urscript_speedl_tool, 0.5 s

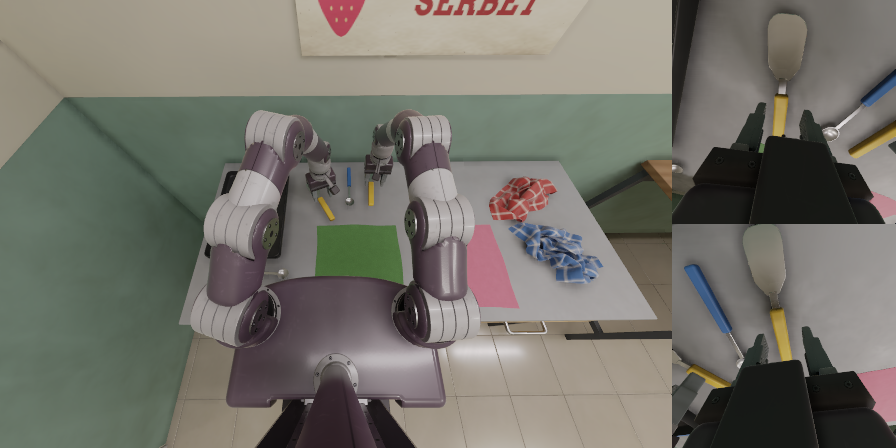R 151 704 559, 0 100 0, 100 0 -5, 50. L -53 711 500, 0 100 0, 92 0 39, 50. Base. Head 0 62. Camera 1559, 0 88 47, 100 0 0

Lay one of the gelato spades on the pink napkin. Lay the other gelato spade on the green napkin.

speedl(in_tool([0.032, -0.020, 0.004, -0.01, 0.00, 0.02]), a=5) # right
rq_move(119) # right
speedl(in_tool([0.011, -0.011, -0.001, -0.01, 0.00, -0.08]), a=5) # left
rq_move(119) # left
set_base([0.000, 0.000, 0.000])
set_head([0.00, 0.00])
